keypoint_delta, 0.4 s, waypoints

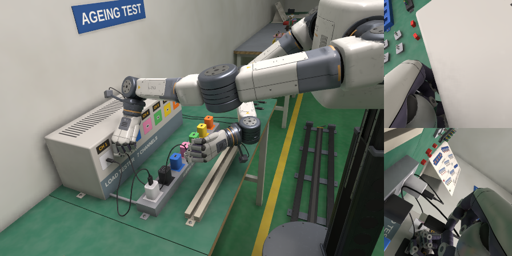R -57 461 683, -95 11 29, -29 0 -96, 0, tips 18 38 106, 19 52 107, 6 45 63, -10 42 56, -22 42 51. L -255 485 723, -3 99 17, 36 -15 92, 0, tips 9 -44 106, 19 -54 109, 7 -45 63, -11 -43 56, -22 -42 51. Base. Camera 608, -3 49 87, 100 7 0

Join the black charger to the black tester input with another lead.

R498500504502502505499502496t503522485i505480484m500500500r500500500l501499500 L508498512503500505499502497t512481485i506525481m500501500r500500500l500500500 B500500499
